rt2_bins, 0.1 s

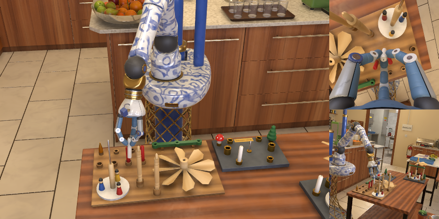R 619 -80 138, 40 -6 -91, -58 -79 -20, 8, tips 0 -13 145, 10 6 146, -10 6 145. Base. Camera 1608 121 901, -84 -7 -53, -8 100 0

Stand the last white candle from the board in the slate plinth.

0 123 147 129 127 126 136 255 128 128 128 128 128 128 128 128 128 128 128 128
